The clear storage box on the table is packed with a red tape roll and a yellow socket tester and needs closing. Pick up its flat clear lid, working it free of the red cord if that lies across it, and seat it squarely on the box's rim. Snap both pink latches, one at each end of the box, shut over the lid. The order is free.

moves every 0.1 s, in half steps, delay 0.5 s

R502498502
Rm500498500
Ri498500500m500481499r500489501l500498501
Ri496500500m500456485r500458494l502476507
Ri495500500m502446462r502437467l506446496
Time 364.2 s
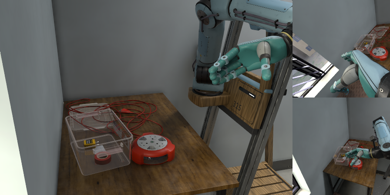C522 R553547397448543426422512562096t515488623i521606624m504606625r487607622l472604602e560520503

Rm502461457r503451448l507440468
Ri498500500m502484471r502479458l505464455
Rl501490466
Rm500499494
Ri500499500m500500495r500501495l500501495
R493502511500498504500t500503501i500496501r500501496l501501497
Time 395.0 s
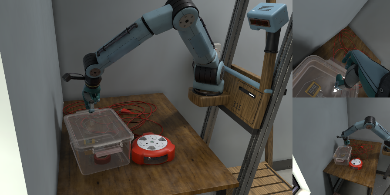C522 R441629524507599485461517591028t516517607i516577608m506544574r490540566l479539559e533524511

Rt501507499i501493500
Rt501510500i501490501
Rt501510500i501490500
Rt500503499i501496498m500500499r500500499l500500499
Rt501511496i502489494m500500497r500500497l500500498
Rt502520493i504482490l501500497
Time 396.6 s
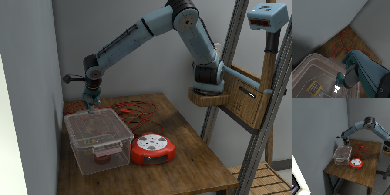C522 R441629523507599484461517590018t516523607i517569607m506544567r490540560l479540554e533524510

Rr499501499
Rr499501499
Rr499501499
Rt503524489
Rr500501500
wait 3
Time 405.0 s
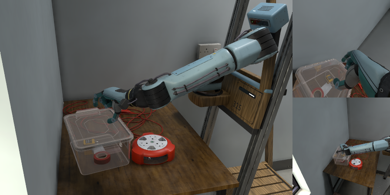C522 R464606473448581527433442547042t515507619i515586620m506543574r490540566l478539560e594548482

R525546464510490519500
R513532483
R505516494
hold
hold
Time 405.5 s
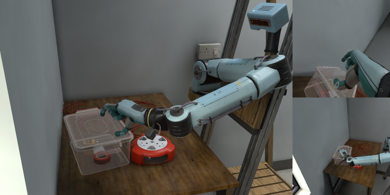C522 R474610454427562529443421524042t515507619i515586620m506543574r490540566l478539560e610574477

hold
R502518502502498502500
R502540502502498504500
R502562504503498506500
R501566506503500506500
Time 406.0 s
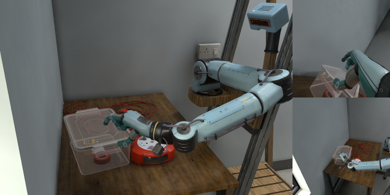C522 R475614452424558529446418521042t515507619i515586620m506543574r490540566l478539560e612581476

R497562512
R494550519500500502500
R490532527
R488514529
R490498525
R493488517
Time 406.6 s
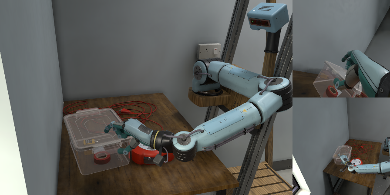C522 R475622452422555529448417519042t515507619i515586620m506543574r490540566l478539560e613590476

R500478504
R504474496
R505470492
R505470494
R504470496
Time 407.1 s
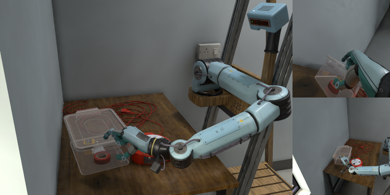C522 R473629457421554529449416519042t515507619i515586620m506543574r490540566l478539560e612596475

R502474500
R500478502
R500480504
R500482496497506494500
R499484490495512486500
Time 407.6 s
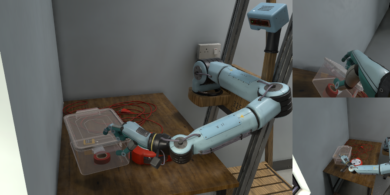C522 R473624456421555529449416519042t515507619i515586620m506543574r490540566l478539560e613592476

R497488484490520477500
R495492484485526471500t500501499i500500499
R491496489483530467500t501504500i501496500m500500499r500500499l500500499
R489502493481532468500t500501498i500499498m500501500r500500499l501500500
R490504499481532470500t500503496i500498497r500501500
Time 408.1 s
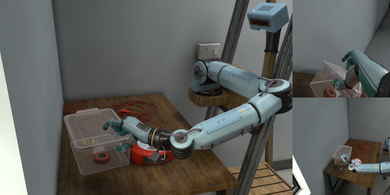C522 R473620455423556530448417520042t515507619i515586620m506543574r490540566l478539560e611587475

R490506503479532470500t500508499i500493499m500500499r500500499l500500499
R492504505477532472500t500500498i500500498m500500501r500500501l500500501
R493504507475532472500t500501494i500499493l500500501
R495502506475532472500t500500493m500500501r500500501
R495500506474534474500t501503493i501497493
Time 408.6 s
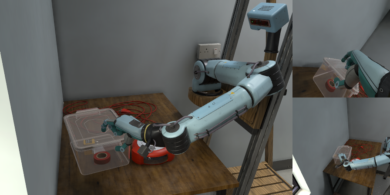C522 R472620453443574536438432540039t515510617i515584619m506544574r490540566l479539559e595570474

R497502506474534476500t501506499i501494499m500500498r500500498l500500498
R497502508472532476500t500499500i500499499m500499500r500500499l500500499
R497506512470532479500t500499499i500501499m500500501
R497508516470530481500i500502498m500500501r500500501
R498516518477526486500
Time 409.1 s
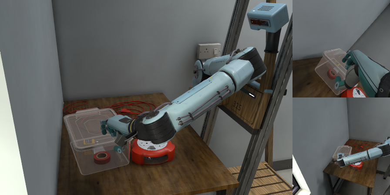C522 R472623453468589533439454564033t515514610i515580611m506544575r490540567l479539560e579561475

R498518522483520489500
R496520522
R494516521
R495514514
R499512508
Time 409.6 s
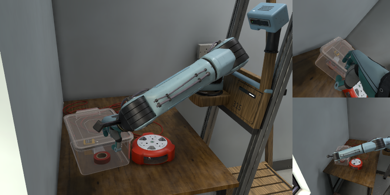C522 R472624454487597521450476583031t516515608i516578608m506544575r490540566l478539559e569555478

R500508504
hold
Rt500502499i500498500
Rt501505499i501495500
Rt501508500i501492501
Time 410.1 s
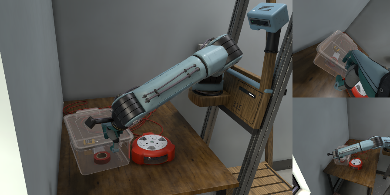C522 R471629458493599514456484589031t516515607i516578608m506544575r490540566l478539559e565554479

Rt501510500i501489501
Rt500500499i500498500
Rt500507498i501494498m500500498r500500498l501500499
Rt501516495i502487494m500500497r500500497l501500497
Rt502522492i503481491m500500497r500500497
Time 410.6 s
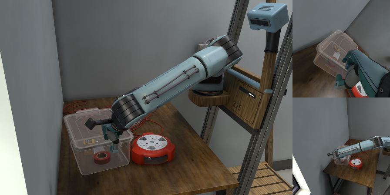C522 R471630458493599515456484589026t516518606i516576607m506544575r490540566l478539559e565554478

Rm500500497r500500497l501500497
Rt503521492i504478490m500500497r500500497
Rm500500497r500500497l500500498
Rm500500497r500500497l500500498
Rm500500497r500501497l500500498
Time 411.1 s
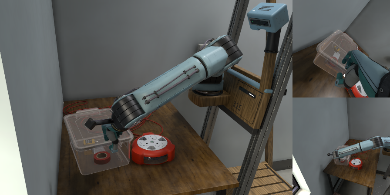C522 R471630458493599514456484589018t516525606i517571606m506544572r490540563l479539557e565554478

Rm500500497l500501498
Rm500500497r500501498
Rm500500497r500501498l500501499
Rm500501498l500501499
Rr499501499l500501499
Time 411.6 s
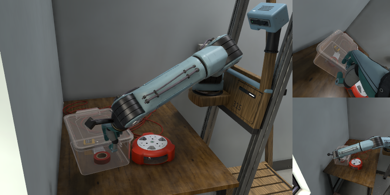C522 R471629458493599514456484589017t516525606i517571607m506544567r490540559l479539553e565554479

Rr499501499l500501499
Rr499502499
hold
Rr500501500
hold
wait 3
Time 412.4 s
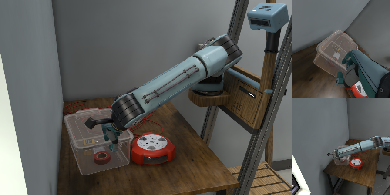C522 R471629458493599514456484589018t516525606i517571607m506545563r490543556l478542551e565554479

hold
hold
hold
hold
hold
hold
Ri504478489
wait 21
Rt502520492
Rt501510497i502489496
R502498502t500499500i500499500
R502484502502498502500i500501500
R502466500504496504500t500499500
R508440499511488509500t500499500i500502500
R514422499517482513500t500498500i500501500m500499504r500499502l500499501
R524422498524474518500t499494500i499504500m500500506r500498506l501498505
R532432497526472522500t499491502i499507503m500500506r500499504l500499504
R538444499528468524500t498489507i498510508m500500506r500497504l501498504
R540450499530468523500t499489512i499510512m500499505r500498504l501498503
R538458501528470522500t500490514i500507514l501499503
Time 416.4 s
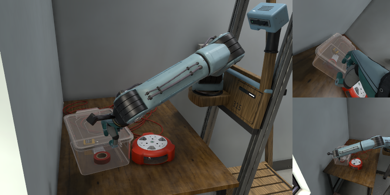C522 R471623458490598517453480586020t517524606i517573607m506545563r490543556l478542551e566552479

R536462499526472520500t501493510m500500502
R528470500521478516500i500503504r500500502l500500501
R522478500515484513500r500501502l500500501
R512488503509490509500t500499500
Rt500499500l500501501
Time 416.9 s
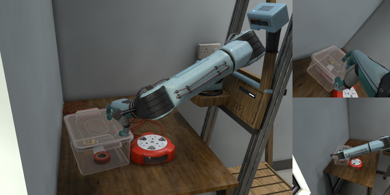C522 R477610458470590531441457568041t515509617i515586618m506543573r490539563l479538557e583550480

Rt499499500
R502496502500500500500
hold
hold
hold
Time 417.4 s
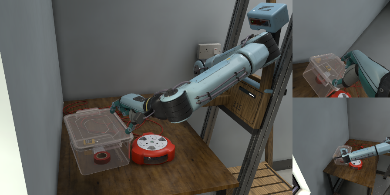C522 R481605458457582537438443554048t516504624i515590625m506544574r490540566l479538559e596552481

hold
hold
hold
hold
hold
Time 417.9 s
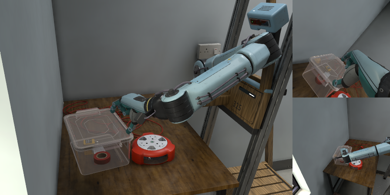C522 R481605458457582537438443554049t515503624i515590625m506544574r490540566l478539560e597552481

hold
hold
hold
hold
hold
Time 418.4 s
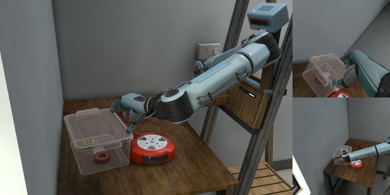C522 R481605458457582537438443554049t515503624i515590625m506544574r490540566l478539560e597552481

done
